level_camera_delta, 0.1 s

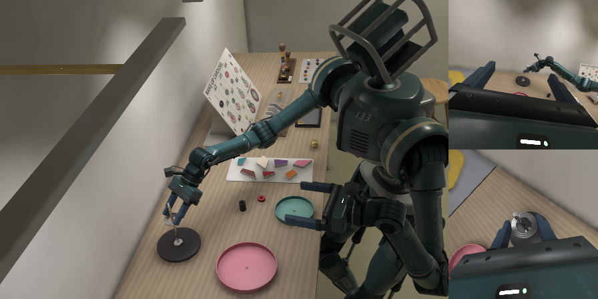R -294 1033 1087, -55 72 -43, -62 1 79, 51. L 83 777 830, -91 7 41, 41 0 91, 110. Base. Camera 1171, -7 59 81, 99 12 0

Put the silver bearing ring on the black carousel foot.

R501555500500500500490 L500500500 B500500500
